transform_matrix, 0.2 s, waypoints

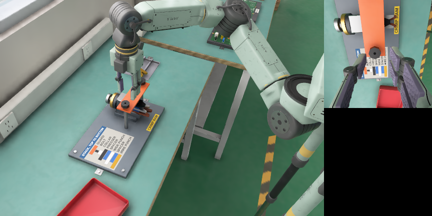R 718 117 199, 0 0 -100, -100 -3 0, 42. Base. Camera 344 685 806, 28 -64 -71, -89 -46 6
matrix: 0.034 -0.999 -0.005 0.718 -0.999 -0.034 0.003 0.117 -0.003 0.005 -1.000 0.199; gripper: 0.042
base: 0.000 0.000 0.000

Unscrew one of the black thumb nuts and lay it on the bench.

matrix: -0.248 -0.969 0.003 0.727 -0.969 0.248 0.002 0.116 -0.003 -0.003 -1.000 0.191
